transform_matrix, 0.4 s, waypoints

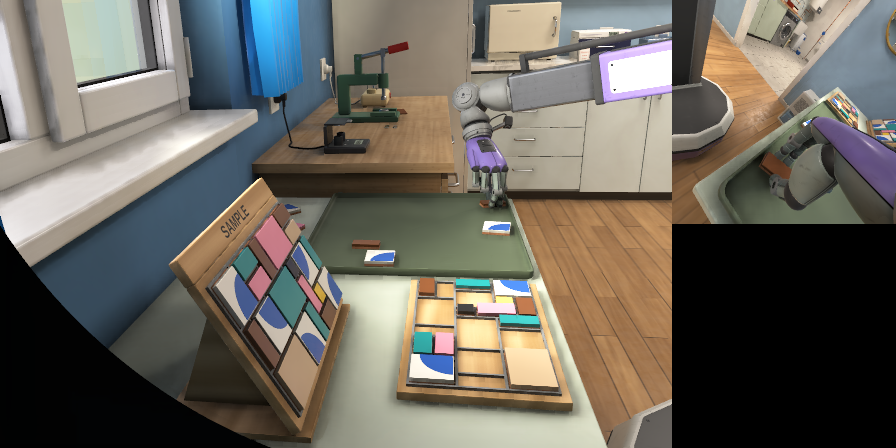R 552 -187 803, 0 0 -100, -24 97 0, 19, tips 15 30 121, 23 64 123, 6 64 123, -8 31 76, -18 32 68. Base. Camera 777 1093 1205, 9 -94 -33, -100 -8 -4
matrix: -0.971 -0.239 0.000 0.552 -0.239 0.971 -0.002 -0.187 0.000 -0.002 -1.000 0.803; gripper: 0.019; thumb: 0.015 0.030 0.121; index: 0.023 0.064 0.123; middle: 0.006 0.064 0.123; ring: -0.008 0.031 0.076; little: -0.018 0.032 0.068
base: 0.000 0.000 0.000

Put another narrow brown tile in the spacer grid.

matrix: -0.973 -0.232 0.005 0.552 -0.232 0.973 0.001 -0.187 -0.005 0.000 -1.000 0.825; gripper: 0.004; thumb: 0.016 0.041 0.118; index: 0.023 0.058 0.122; middle: 0.006 0.058 0.121; ring: -0.008 0.029 0.070; little: -0.016 0.030 0.061
